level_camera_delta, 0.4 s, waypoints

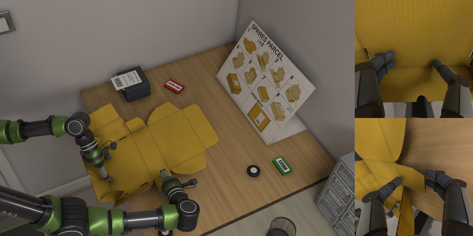R -32 1309 744, -14 80 58, 41 58 -70, 48, tips 0 -33 145, 12 32 147, -12 31 147. L -261 1347 840, 25 96 12, 29 4 -96, 77, tips 0 47 146, 12 -46 146, -12 -47 147. Base. Camera 2121, 0 78 63, 100 0 0

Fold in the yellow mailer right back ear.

R494512520500500500501t500500500i500501500m500501500 L512480505499499500498t500500500i500501500m500504501 B500500500
